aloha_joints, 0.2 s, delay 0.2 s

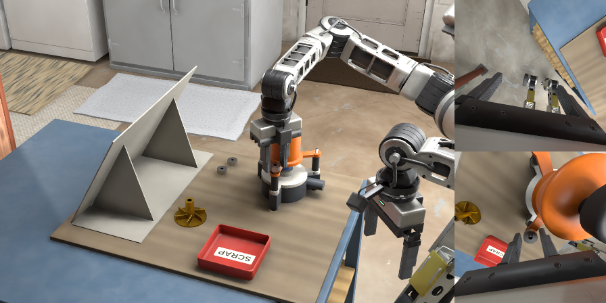R joints 119 46 -114 95 -70 86 126, 464 -237 143, 0 0 -100, -99 -15 0, 36. L joints 128 44 -108 96 117 -97 49, 434 213 233, 0 0 -100, 0 -100 0, 110. Torso joints 349. Base. Camera 949 947 963, -25 -81 -52, -95 30 -1
[2.237, 0.768, -1.888, 1.668, 2.050, -1.689, 0.853, 1.00, 2.083, 0.808, -1.991, 1.667, -1.229, 1.502, 2.193, 0.33, 0.349, 0.000, 0.000, 0.000]

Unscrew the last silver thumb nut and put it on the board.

[2.238, 0.768, -1.888, 1.666, 2.051, -1.690, 0.852, 1.00, 2.133, 0.789, -2.062, 1.663, -1.187, 1.470, 2.747, 0.33, 0.349, 0.000, 0.000, 0.000]
